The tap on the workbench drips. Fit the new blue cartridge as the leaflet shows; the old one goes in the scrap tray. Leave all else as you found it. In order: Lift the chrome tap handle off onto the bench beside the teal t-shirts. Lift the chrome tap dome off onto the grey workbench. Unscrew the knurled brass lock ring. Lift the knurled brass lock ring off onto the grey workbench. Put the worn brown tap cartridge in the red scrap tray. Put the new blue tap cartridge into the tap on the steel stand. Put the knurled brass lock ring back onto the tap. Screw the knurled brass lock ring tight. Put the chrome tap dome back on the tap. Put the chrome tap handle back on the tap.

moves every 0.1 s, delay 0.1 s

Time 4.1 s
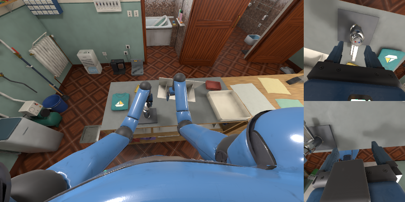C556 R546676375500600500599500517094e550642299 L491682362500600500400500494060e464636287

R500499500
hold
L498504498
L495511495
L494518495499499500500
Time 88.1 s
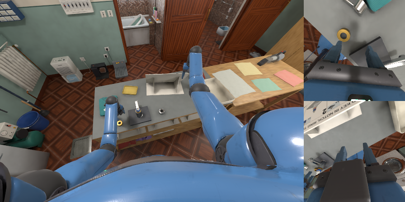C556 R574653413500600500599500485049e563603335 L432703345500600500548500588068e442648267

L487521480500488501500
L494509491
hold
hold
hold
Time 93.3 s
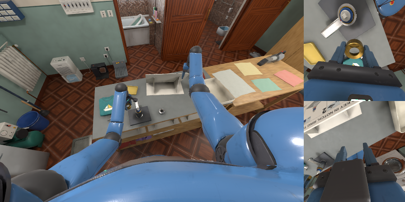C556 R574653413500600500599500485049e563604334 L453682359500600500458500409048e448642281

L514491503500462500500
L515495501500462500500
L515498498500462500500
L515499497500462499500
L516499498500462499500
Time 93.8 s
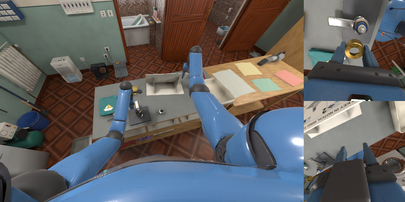C556 R574653413500600500599500485049e563604334 L462679360500600500536500407048e452640283

L516499498500462500500
L516499498500462500500
L516499498500462500500
L515499498500464500500
L509499499500478500500
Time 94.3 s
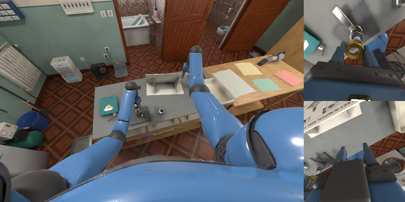C556 R574653413500600500599500485049e563604334 L470679359500600500585500447048e454640283

hold
L500500499500499500500
L500500499
hold
L500501500
L500512500
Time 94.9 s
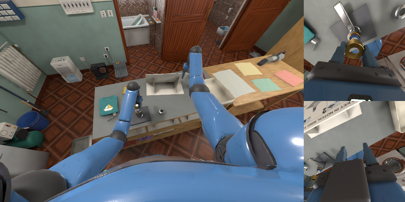C556 R574653413500600500599500485049e563604334 L471679359500600500591500459048e455640283

L500523500
L500529499
L500529499
L500523500
L500516500
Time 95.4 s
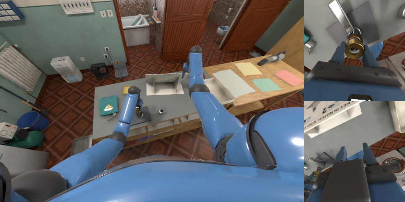C556 R574653413500600500599500485049e563604334 L471691358500600499591500459048e455641281

L500509500
hold
hold
hold
hold
hold
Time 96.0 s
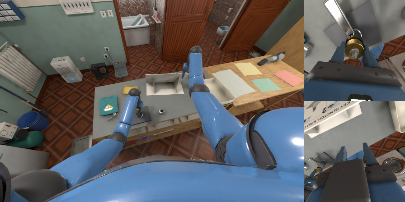C556 R574653413500600500599500485049e563604335 L471695359500600500591500459048e455641281

hold
R500500501
hold
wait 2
L500500500501523500500
L500500500501546500500
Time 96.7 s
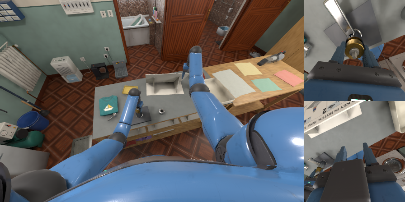C556 R574653413500600500599500485049e563604335 L471695359500600500589500455048e455641281

L500500500500554500500
L500500500500554500500
L500500500501554500500
L500500500500555500500
L500500500500555500500
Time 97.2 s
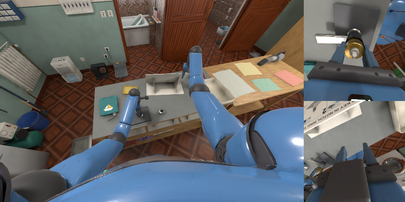C556 R574653413500600500599500485049e563604335 L471695359500600500508500400048e455641281

L500500500501555500500
L500500500500555500500
L500500500500555500500
L500500500500555500500
L500500500500554500500
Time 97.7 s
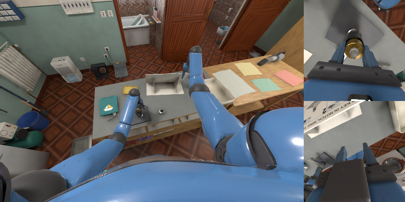C556 R574653413500600500599500485049e563604335 L471696359500600500417500444048e455641280

L500500501500554500500
L500500501500555500500
L500500501500555500500
L500500501500555500500
L500500501500555500500
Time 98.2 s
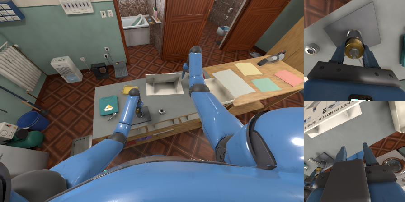C556 R574653413500600500599500485049e563604335 L471696359500600500410500543048e455641281

L500500500500554500500
L500500500500554500500
L500500500500555500500
L500500500500555500500
L500500500500555500500
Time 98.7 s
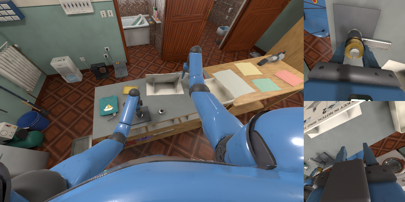C556 R574653413500600500599500485049e563604335 L471696359500600500492500600048e455642280

L500500500500555500500
L500500500500554500500
L500500500500554500500
L500500500500555500500
L500500500500555500500
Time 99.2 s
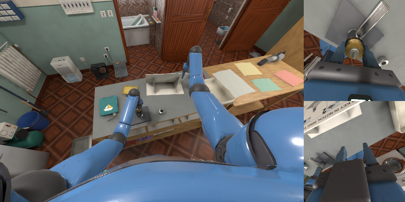C556 R574653413500600500599500485049e563604335 L471696359500600500587500549048e455641280

L500501500500551500510
L500501500500531500500
L500501500500511500500
hold
hold
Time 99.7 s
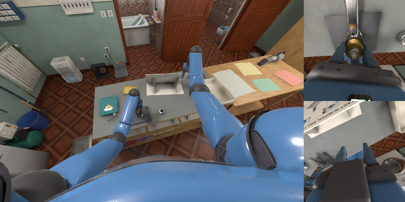C556 R574653413500600500599500485049e563604335 L471696359500600500600500501052e455641281

L500500500
L500499500500496500500
L500499499500477500500
L500499499500456500500
L500500500500447500500
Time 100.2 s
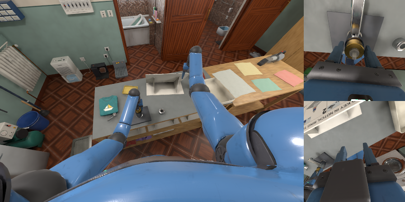C556 R574653413500600500599500485049e563604335 L471696359500600500594500535058e455641280

L500500500500445500500
L500499500500445500500
L500499500500445500500
L500500500500446500500
L500500499500446500500
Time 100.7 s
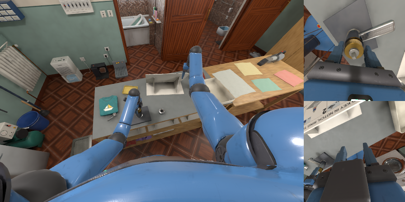C556 R574653413500600500599500485049e563604335 L471696359500600500526500596058e455641280

L500499499500445500500
L500499500500445500500
L500500500500446500500
L500500500500446500500
L500500499500445500500
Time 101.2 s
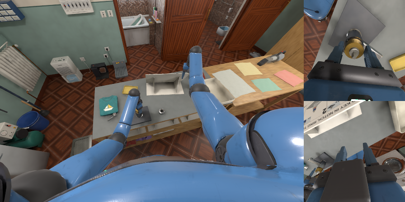C556 R574653413500600500599500485049e563604335 L471696359500600500430500572058e455642280

L500499499500445500500
L500499500500445500500
L500499500500446499500
L500500500500446499500
L500500500500445500500
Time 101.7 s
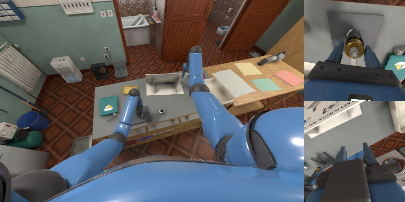C556 R574653413500600500599500485049e563604335 L471696359500600500406500466058e455641280

L500500500500445500500
L500499499500445500500
L500499499500445500500
L500500500500446500500
L500500500500446500500
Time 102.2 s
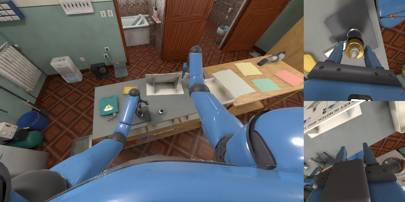C556 R574653413500600500599500485049e563604335 L471696359500600500473500404058e455641280

L500499500500445500500
L500499500501445500500
L500500500501446500500
L500500499500446500500
L500499499500449500500
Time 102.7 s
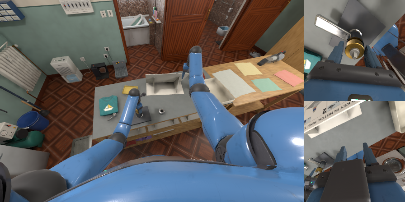C556 R574653413500600500599500485049e563604335 L471696359500600500569500428058e455641280

L500499500500469500500
L500500500500489500500
hold
L500500499500500500460
L500500499500501500460
L500499500500501500460
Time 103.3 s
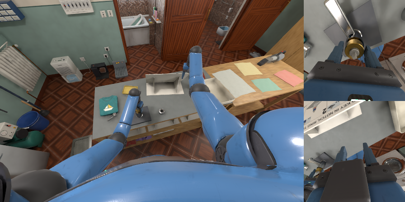C556 R574653413500600500599500485049e563604335 L471696359500600500592500460058e455641280

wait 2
L500500500500500500460
L500500500500500500490
L500500500500500500490
L500500500500500500490
hold
